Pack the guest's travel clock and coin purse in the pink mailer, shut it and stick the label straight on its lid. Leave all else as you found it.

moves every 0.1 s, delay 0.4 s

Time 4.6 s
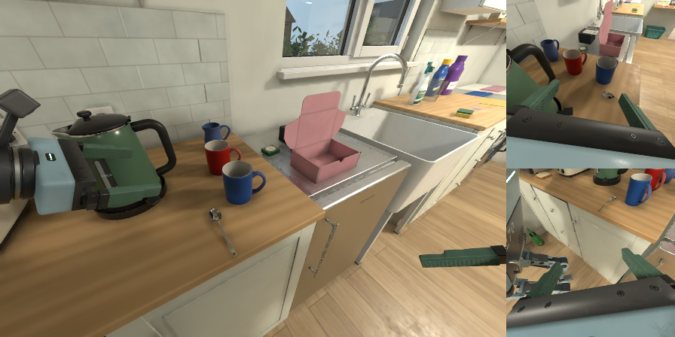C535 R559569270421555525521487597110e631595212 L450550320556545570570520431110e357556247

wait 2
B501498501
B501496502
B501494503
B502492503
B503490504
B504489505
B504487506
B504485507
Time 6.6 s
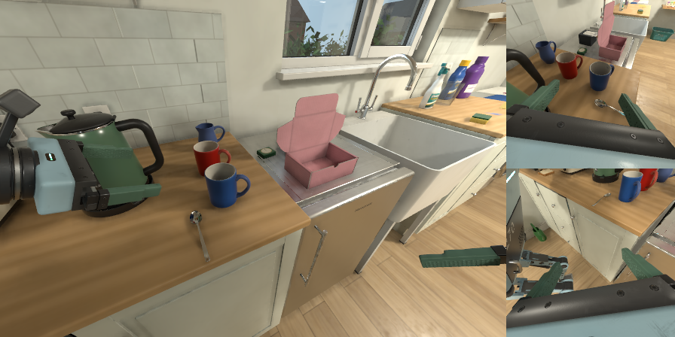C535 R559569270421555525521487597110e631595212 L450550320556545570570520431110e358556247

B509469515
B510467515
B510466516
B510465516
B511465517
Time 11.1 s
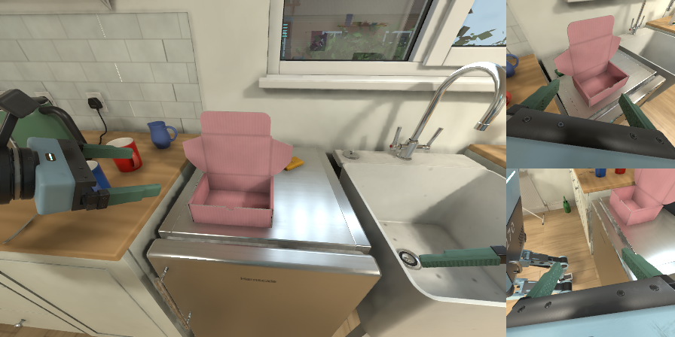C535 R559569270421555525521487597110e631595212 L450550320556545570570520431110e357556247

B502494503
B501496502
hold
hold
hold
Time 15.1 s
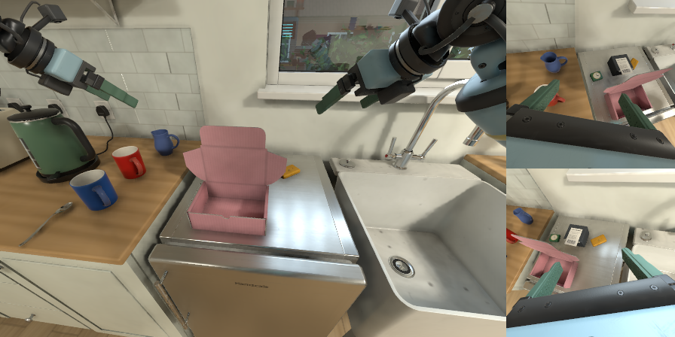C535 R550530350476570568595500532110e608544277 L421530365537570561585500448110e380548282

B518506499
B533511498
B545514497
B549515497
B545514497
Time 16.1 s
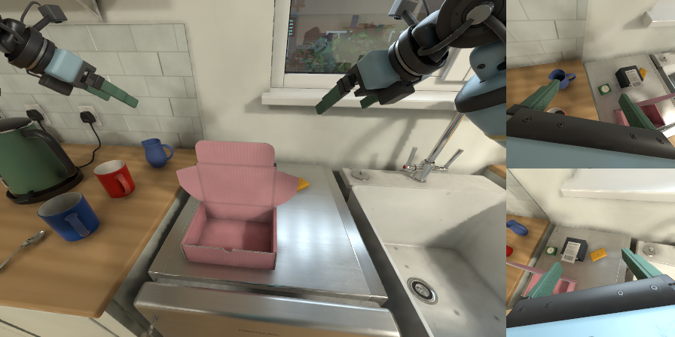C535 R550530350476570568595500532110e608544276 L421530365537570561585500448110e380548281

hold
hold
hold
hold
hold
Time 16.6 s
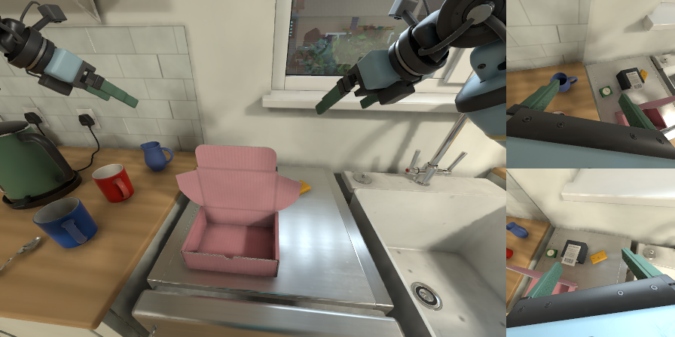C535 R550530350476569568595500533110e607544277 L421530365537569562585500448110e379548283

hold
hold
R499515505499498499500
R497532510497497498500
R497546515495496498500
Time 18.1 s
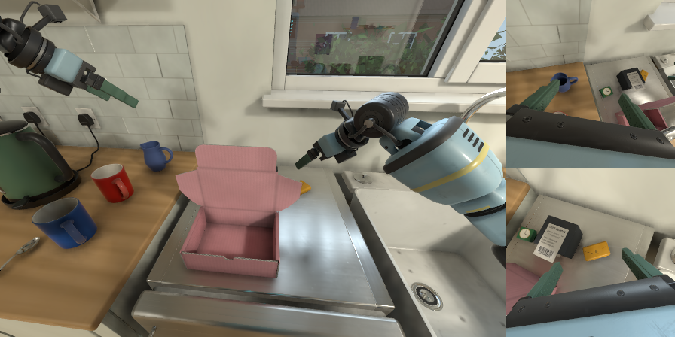C535 R546580366472581551588499548110e602565279 L421530365537569562585500448110e379548282

hold
hold
hold
hold
hold
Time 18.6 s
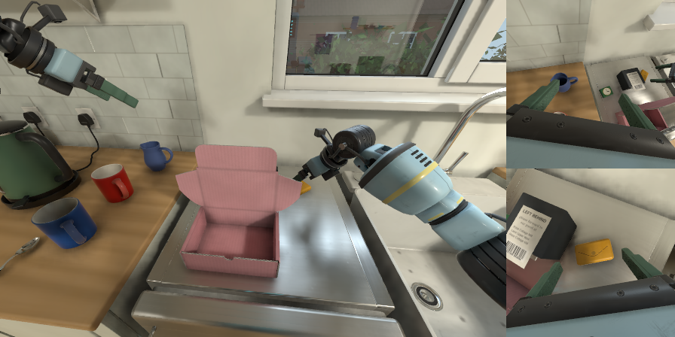C535 R545596371471585545585501553110e596569281 L421530365537569562585500448110e379548282

hold
R498513506500501500500
R496525511
R495530511500501500500
R495526509
R496523508
R496520507
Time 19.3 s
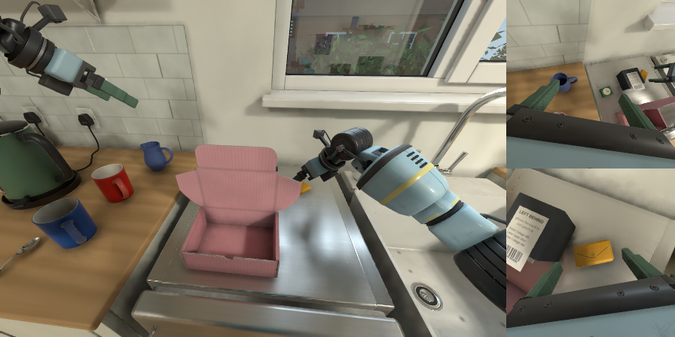C535 R545601374472585545585501552110e594571282 L421530365537569562585500448110e379548282

R497513504
hold
hold
hold
hold
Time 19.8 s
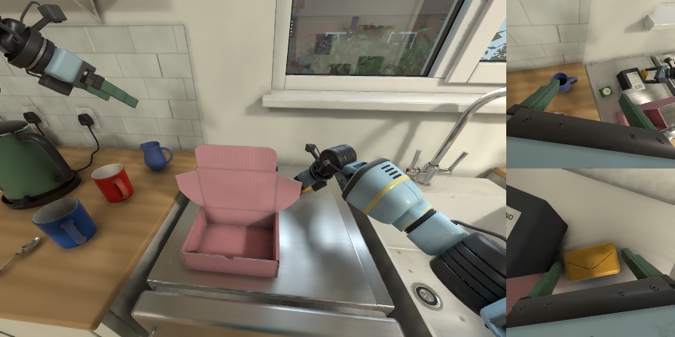C535 R542613378472585545585501552110e589574283 L421530365537569562585500448110e379548282

R500500500500500500460
R500500500500500500460
R500500500500500500460
R500500500500500500460
R500500500500500500490
R500500500500500500490
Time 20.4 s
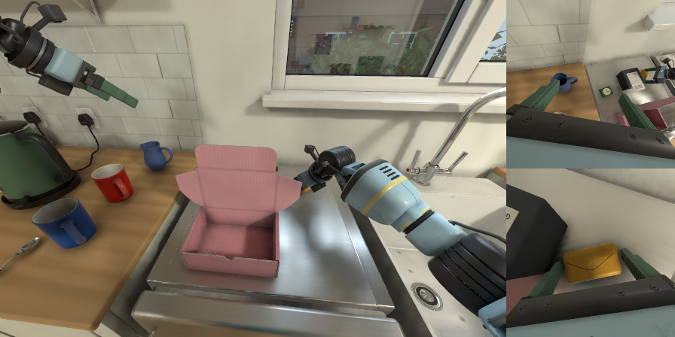C535 R542612378472585545585500552095e589575283 L421530365537569562585500448110e379548282

R500500500500500500490
R500500500500500500490
R500500500500500500490
hold
hold
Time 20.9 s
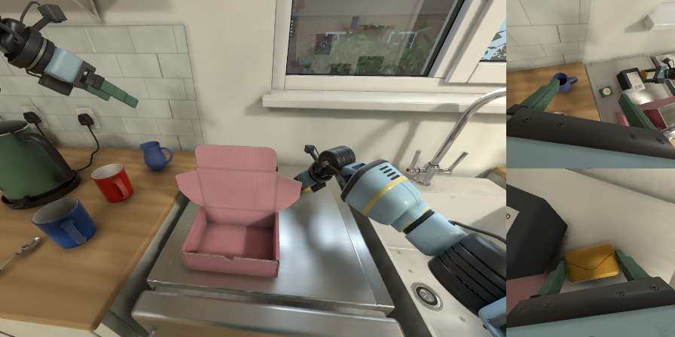C535 R542612378472585545585500552086e589575283 L421530365537569562585500448110e379548282

R503487493
R507474484500498500500
R513469469500496500500
R515473455500494500500
R514475448499494500500
R511474446499495500500
R505475445499496500500
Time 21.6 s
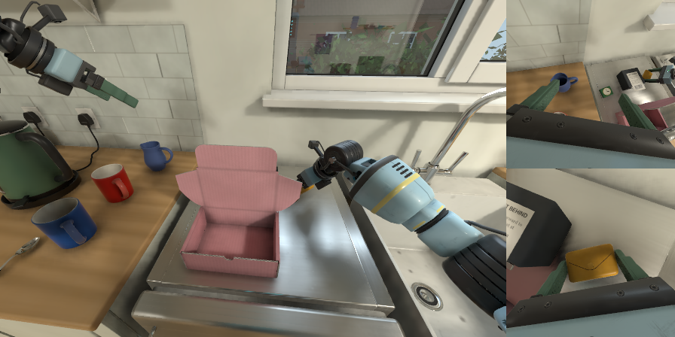C535 R545604370471585545584500554086e597573279 L421530365537569562585500448110e379548282

R498475446
R487477448499502500500
R477479451499506500500
R466484458499510500500
R456489466499514500500
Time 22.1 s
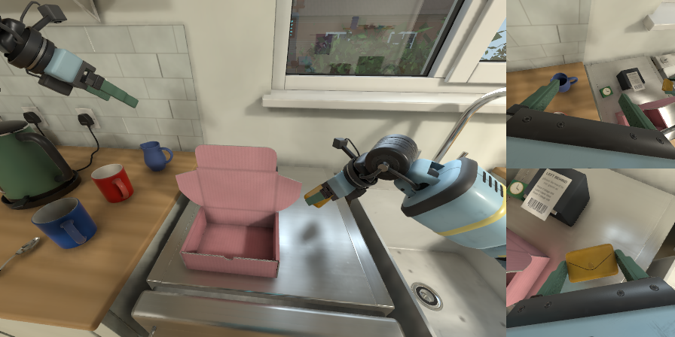C535 R549590342468584543580499560086e616572267 L421530365537569562585500448110e379548282

R448496476499517500500
R445500485500519500500
R444504492500520500500e444485534
R444508497500521501500e444470530
R445511501500522501500e442462525
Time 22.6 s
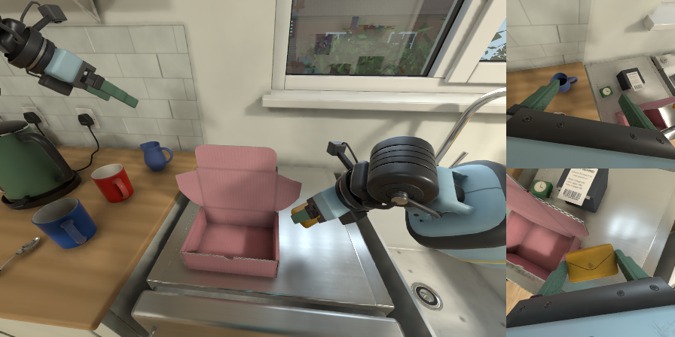C535 R529582322478585548591500542086e607570274 L421530365537569562585500448110e379548282

R447512504500521500500e438466519
R454511506500519500500e443478511
R464510505500515501500e454484505
R481505503500508501500e476490502
Re493496500
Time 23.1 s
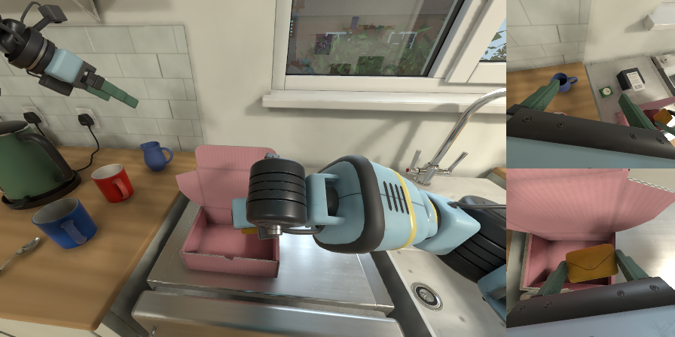C535 R499587321499585553600499503086e575556290 L421530365537569562585500448110e379548282

hold
R500500500
R499504500
R500516501
R501531502
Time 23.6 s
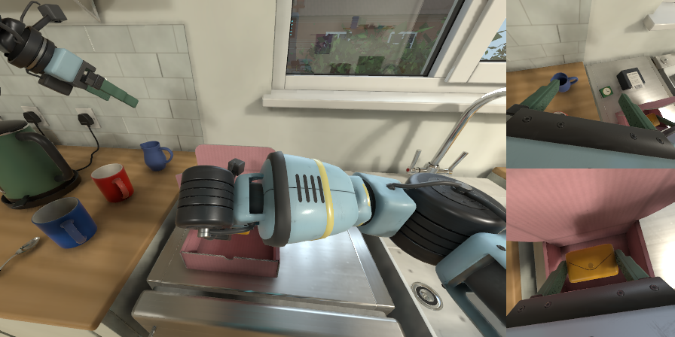C535 R489589322506585553599500489086e563551291 L421530365537569562585500448110e379548282

R501539503
R500540503
R500532502
R500522501
R500511500
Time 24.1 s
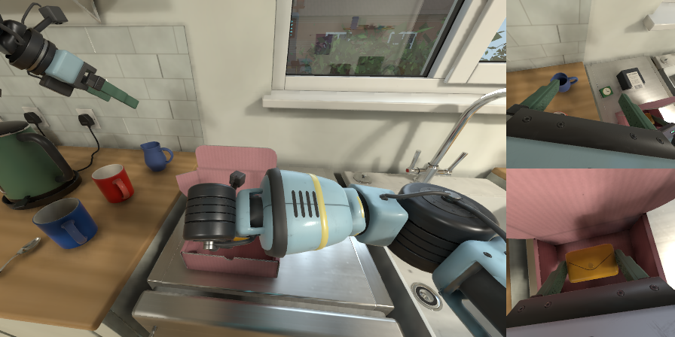C535 R489601323506585553599500489086e563558291 L421530365537569562585500448110e379548282

R500505499500501500522
hold
R500504501501500500500
hold
hold
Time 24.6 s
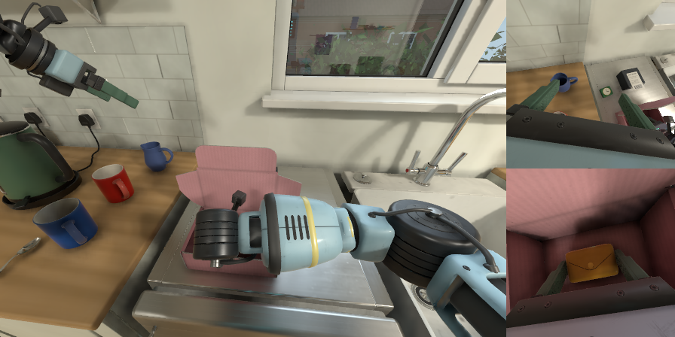C535 R489611324506585552599500489089e563563290 L421530365537569562585500448110e379548282

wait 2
Le494492494
Le491486491
Le490484489
Le491485490
R501503502e499500500 Le493486490
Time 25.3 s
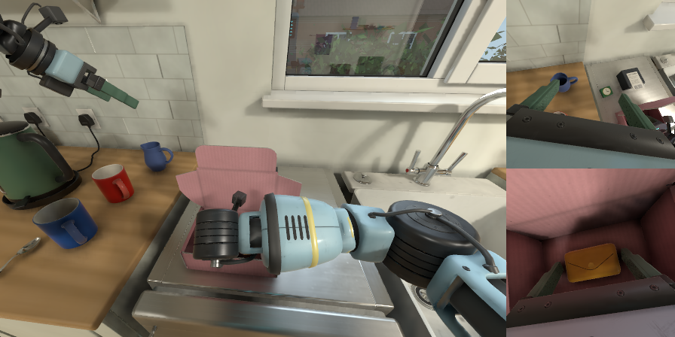C535 R489611323505586551599501489108e563563290 L421530365537569561585500448110e378547281

Re499498500 Le494487491
Le495485491
Le495488491
Le496489492
Le497486492
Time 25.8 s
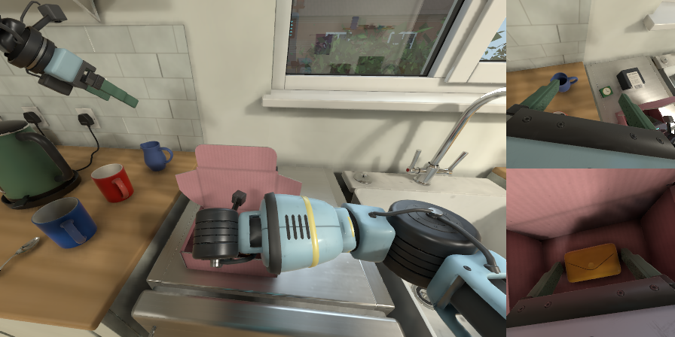C535 R489611323505586551599500489108e563563290 L421530365537569562585500448110e374538276

R501503501 Le498486493
Le498486492
L500500500e498487492
Le499487493
Le500488495
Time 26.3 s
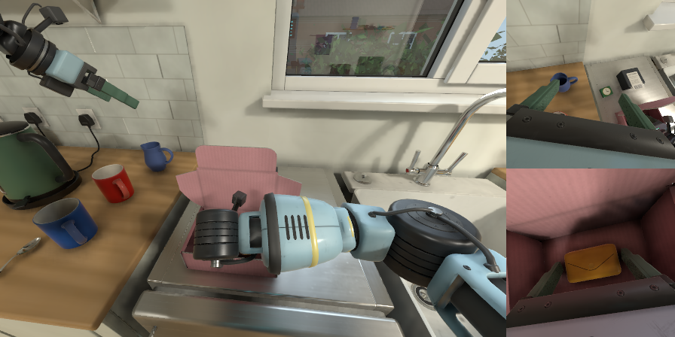C535 R489611324505586551599501489108e563563290 L421530365537569562585500448110e372531271

hold
hold
R501500501 L501503501500501500500
R501487500 L507513502499506502500
R502471499 L515526504498512503497
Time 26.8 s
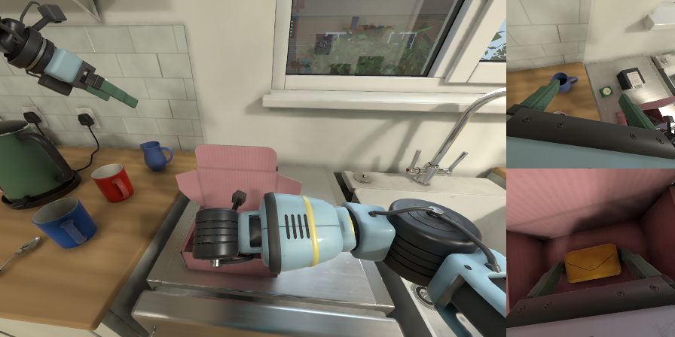C535 R489611324505585552599500489108e563562290 L421530365538569562585500448110e371525268

R507459497 L524538505498518504500
R516456495 L528545506498521504495
R530458493 L529548506497523504500e513512519
R543462492e541467496 L529549506497523505500e516511522
R551468491e549468491 L530548505498523505500
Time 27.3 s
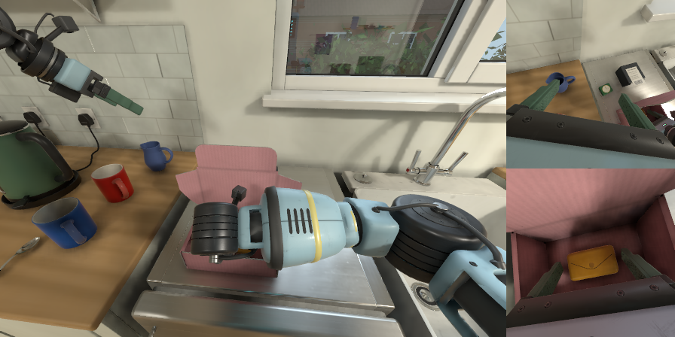C535 R490602323505585552599500489108e565557291 L425538366543572555578502438107e373529272

R555473490e551480486 L529547505498523504500
R556478490e555489481 L527548505497523505500
R557480490e553492477 L527548506497523505497
R559483490e553495472 L528549505497523505500
R557484490e551496468 L526548505498522505500
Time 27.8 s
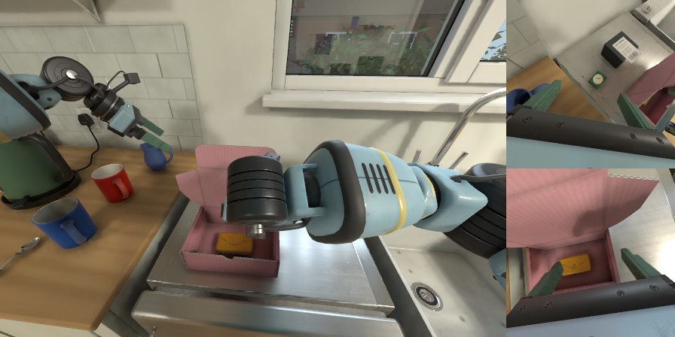C535 R510581318505585553599501489108e587543287 L441564369555578530544504410105e383536284

R548484492e542495469 L522537505499519504500
R537488494 L517531503499515503500
R520493497 L509516502499508502500
R506498499 L502506501
hold
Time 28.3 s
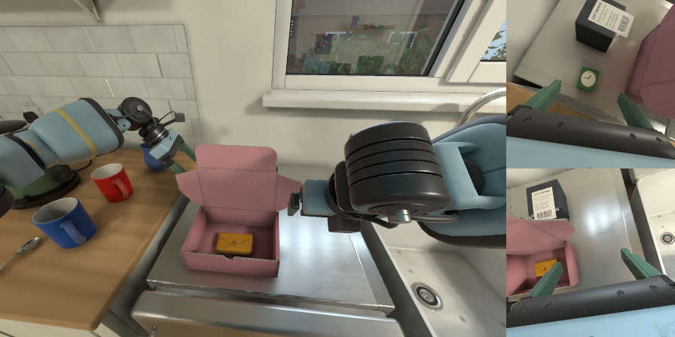C535 R541571312505585553599501489108e615540271 L456590372555584502503501400105e404546298

hold
hold
hold
L504513501500495500500
L507526502500491500500
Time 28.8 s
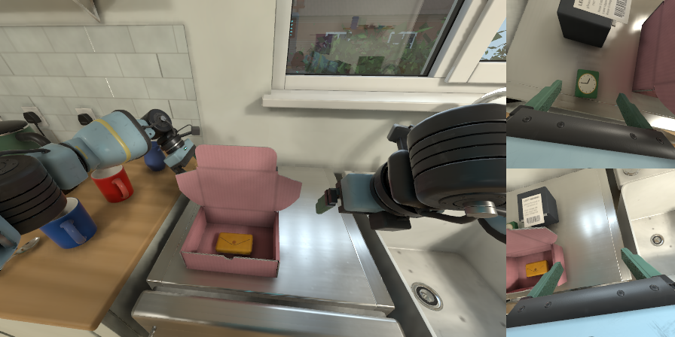C535 R549569311505585552599500489108e619540267 L459596372553585495492499400102e411548301

L508530502500493500500
L509526502501495500500
L509523501
L508520500
L505513500
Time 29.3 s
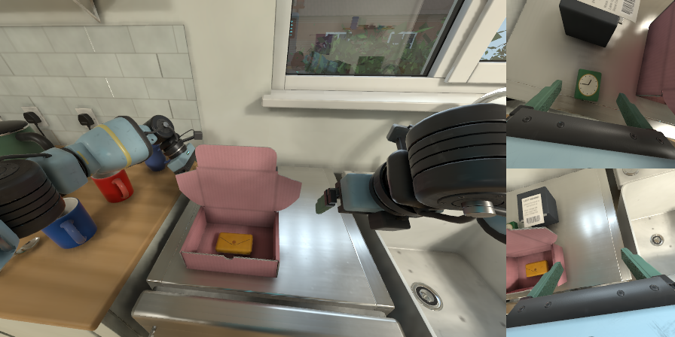C535 R549569311505585552599500489108e619540267 L461603373553585500501499400102e409552300

hold
hold
L500501500499500500460
L500501500500500500460
L500501500500500500460
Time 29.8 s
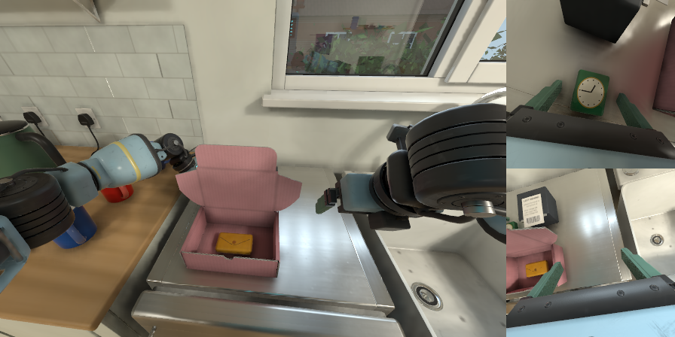C535 R548569311505585552599500489108e619540267 L465612373552585502504500400102e411556300

L500501500500500500460
L500501500500500500460
L500501500500500500460
L500501500500500500490
L500501500500500500490
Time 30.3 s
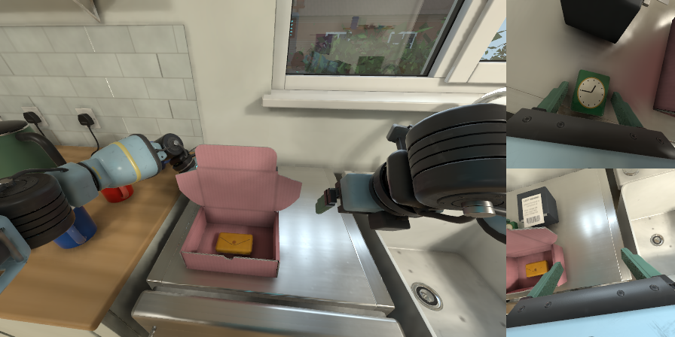C535 R548569311505585552599500489108e619540267 L465612374553585502504500400065e411556300

L500501500500500500490
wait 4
L496485500500498500500
L492468499500494500500
L486452497500486500500
L481447494500479500500e462465482
L479445490500475500500e461464478
L480446484499474500500e462468474
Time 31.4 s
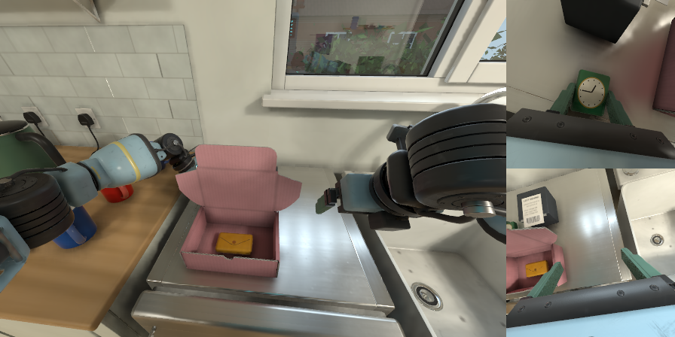C535 R548569311505585552599500489108e619540267 L464608373553585503506500400056e407553299

L481449478499474499500e465469470
L483451472500474500500e469472470
L486456465500473500500e472474468
L490460460500473500500
L497471453499473500500
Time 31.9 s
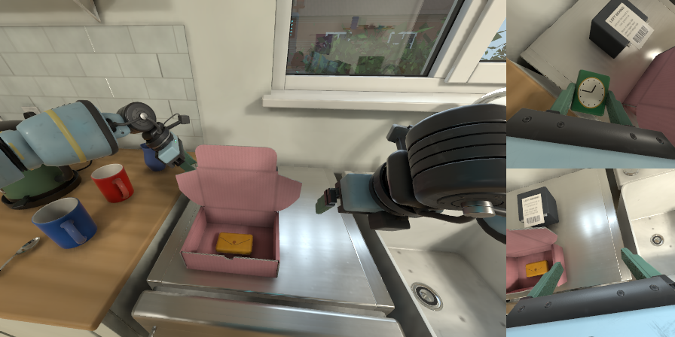C535 R549569311505585552599500489108e619541267 L454580368546585525547500411056e387535287

L505480449499473500500e488489481
L515494449499475500500e497494493
L525507452499478500500e507498507
L534519461499482500500e519496519
L540528470499485500500
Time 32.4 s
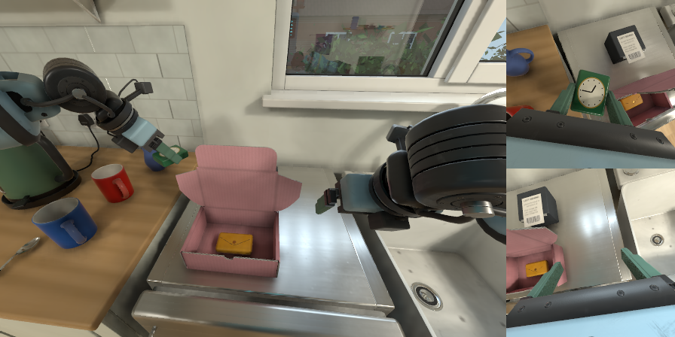C535 R549569311505585552599500489108e619540267 L449559346529585545584500445056e375524271

L543535479499489500500
L544538486499492500500
L544540492499494500500
L542539497500495500500e548505531
L537534500500496499500
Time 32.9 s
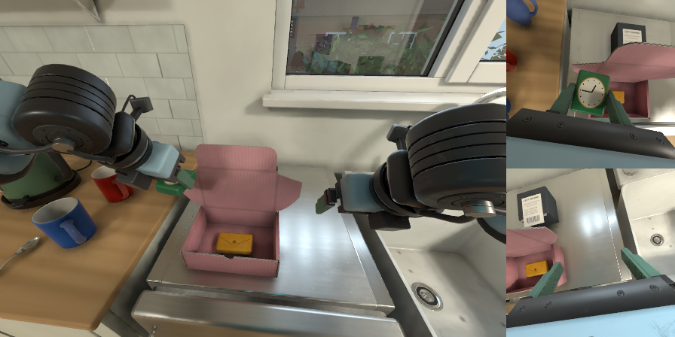C535 R548568311505585552599500489108e619540267 L465567325511585552598500478056e386521281

L529526500500497499500
L515515500
hold
hold
L500499500
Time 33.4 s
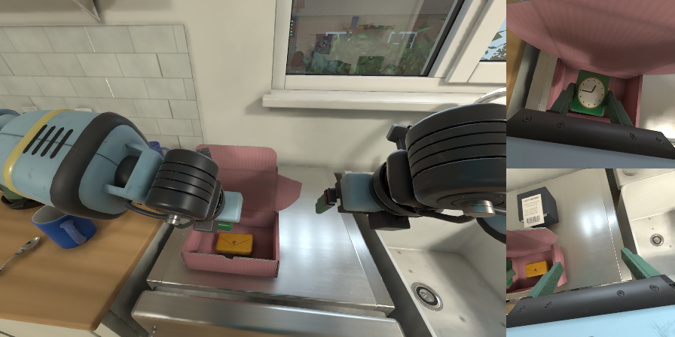C535 R548569311505585552599500489108e619540267 L487587322506585552599500488056e410525296

L501502500
L500513501
L500524502
L500530503e505514505
L500531503
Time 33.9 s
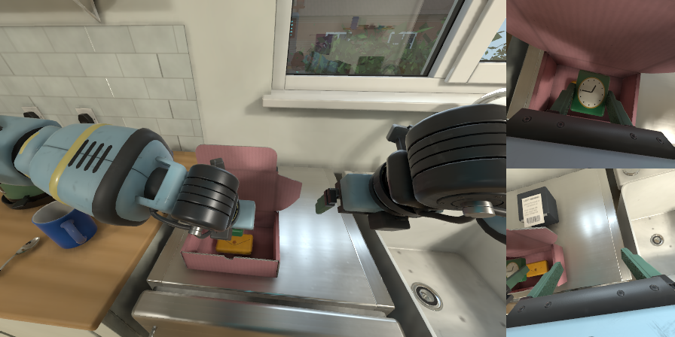C535 R548569311505585552599500489108e619540267 L489590322506585552599500489056e411526297

L500524502
L500516501
L500509500
L500503500500500500513
hold
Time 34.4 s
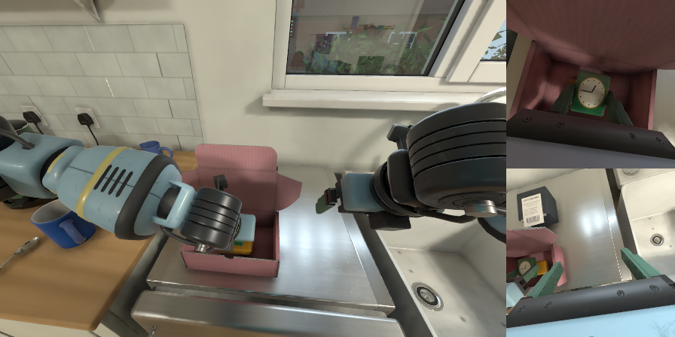C535 R548568311505585552599500489108e619540267 L489603323506585552599500489056e413534300

hold
hold
hold
hold
L500486499
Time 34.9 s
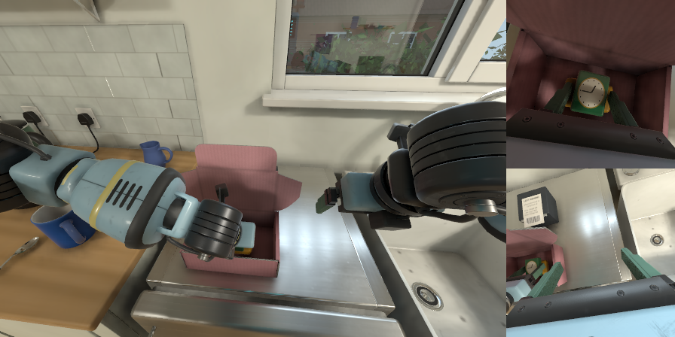C535 R548568311505585552599500489108e619540267 L489606324506585552599500489069e413535300

L500472498
L500465496e497478494
L500462494e497476493
L499458489e496472490
L498455482
L498452479
L498454480
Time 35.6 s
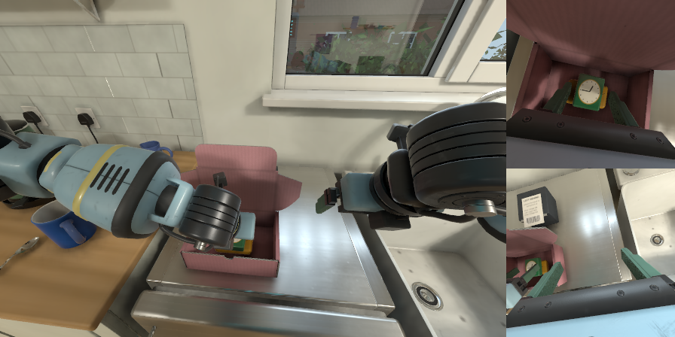C535 R549569311505585553599500489108e619540267 L489595323506585553599500489069e412528298

L498463484
L499473488
L499486494
hold
L500500500
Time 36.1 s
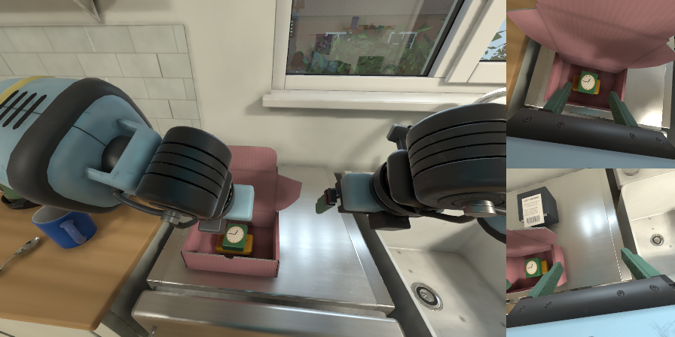C535 R548569311505585552599500489108e619540268 L488570313506585552599500489069e409514292

hold
hold
hold
B496502500
B486508500
B473516499
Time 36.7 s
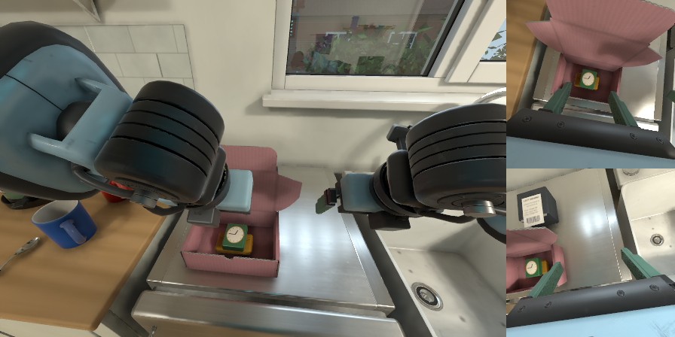C535 R548569311505585552599500489108e619540267 L488565310506585552599500489069e408512290

L497498496501500500500 B462523499
B455527499
B453527499
B457524499
B467519499
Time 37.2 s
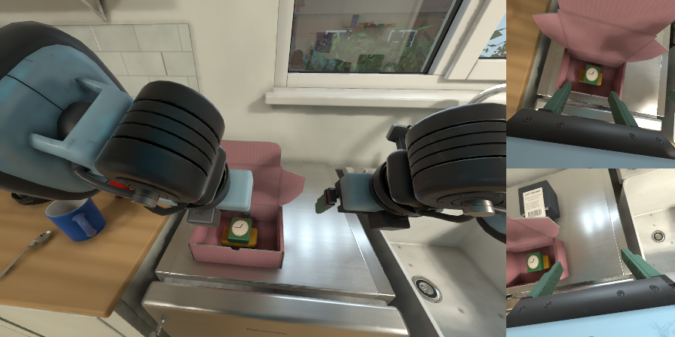C535 R548569311505585552599501489108e619540267 L488565310506585552599500489069e408512290

B480512499
R502502503500500500500
hold
hold
R500500500
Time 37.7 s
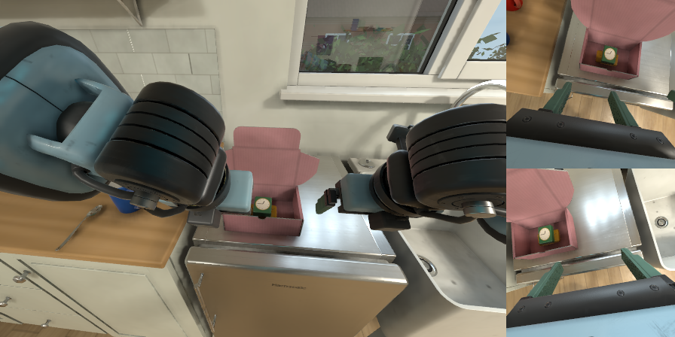C535 R549568311506585553599500489108e620540269 L488564310506585553599500489069e409512292

hold
hold
hold
hold
R500503500e499508502 L500503500e500509504
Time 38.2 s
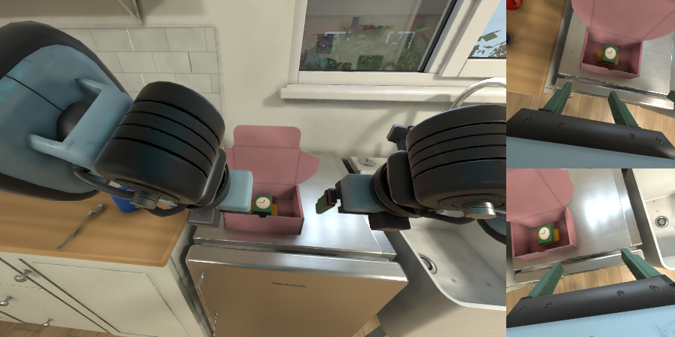C535 R549569311506585553599500489108e619540268 L488565310506585553599500489069e409512291

R500509500e498522505 L500509500e501526511
R500517500499500500500e497533508 L500517500499500500500e501539515
R500523501e496537508 L500523501e502544515
R500524501e497535507 L500524501e503542513
R500520500e497531506 L500520500e503536510
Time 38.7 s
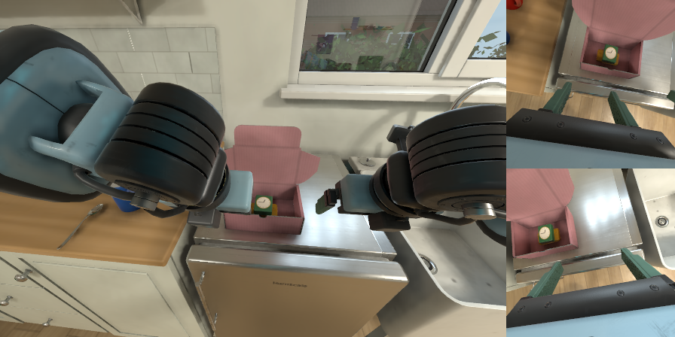C535 R549569311506585553599500489108e619543268 L488565310506585553599500489069e409516292

R500518499e497528505 L500518499e503532508
R500517500e498525505 L500517500e503529507
R500520501e497527505 L501520500e504531507
R500520500e497528505 L501521500e504532508
R500519500e497526505 L500519500e503530507
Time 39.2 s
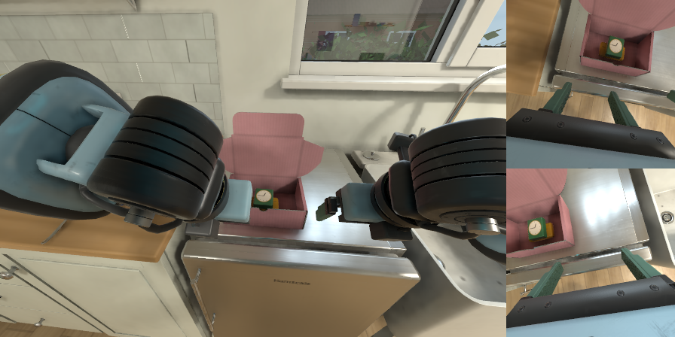C535 R548571308505585552599500489108e617551269 L487567307506585552599500489069e410527296

R500519500e497526505 L500518500e504531507
R499519500e497527505 L500519500e504533507
R500516500e497523505 L500516501e504528506
R500515500e497522506 L500515500e505528506
R500512500501500500500e497519507 L500512499501500500500e507528507
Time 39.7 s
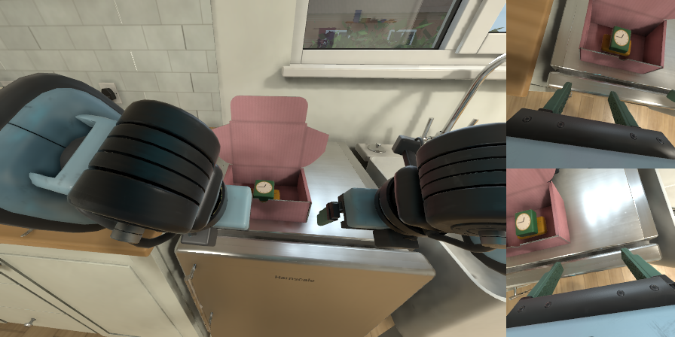C535 R548571305505585552599500489108e615555268 L487566304506585552599500489069e411533297

Le506523506
R500500499
hold
hold
hold
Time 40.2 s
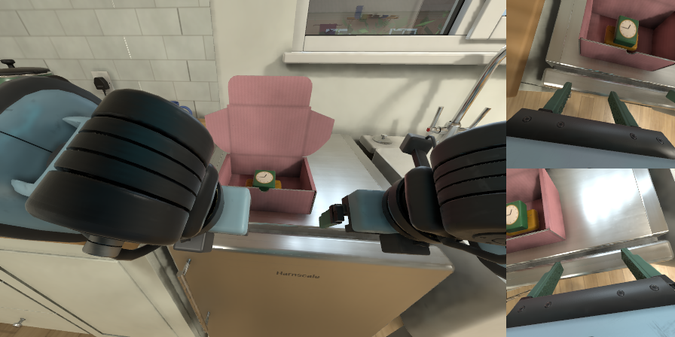C535 R547568302505585553599500489108e613555268 L487563301506585552599500489069e414538297

R503496514500490500488e514490489 L493498514500510500496e475495492
R507490527500479500472e524483480 L486493528500521500491e452492482
R509485535500473500500e524489479 L481489538500528500500e445500477
R510484538500469500477 L479488542500531499494
R511483539501469500500 L478487543500532499500
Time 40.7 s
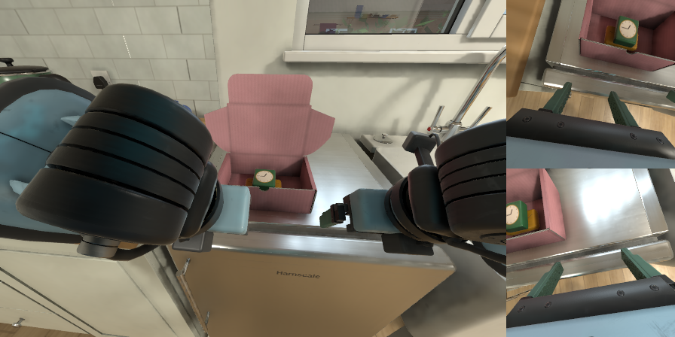C535 R548567304502585553600500495101e615554267 L486563303509585552599500483065e410538296

R510483537501469500483 L477488542500531500494
R509483536501469500500 L478487543501531500500
R508484535501470500490 L478486543501531500494
R507485534501471500500 L480486542501530500500
R505484532501472500500 L483487540501529500500
